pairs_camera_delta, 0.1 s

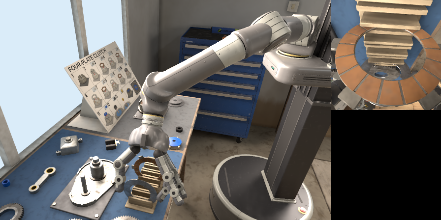R -66 216 630, -16 98 -9, 97 14 -19, 93, tips 0 -61 176, 30 113 167, 0 56 178, -30 110 169. Camera 570, 4 -86 -51

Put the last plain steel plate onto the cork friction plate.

position x=+0 y=-1 z=-1 grip=-15 thumb thumb_x=+0 thumb_y=+6 thumb_z=+0 index index_x=+0 index_y=-7 index_z=+5 middle middle_x=+0 middle_y=-8 middle_z=+0 ring ring_x=+0 ring_y=+1 ring_z=-2
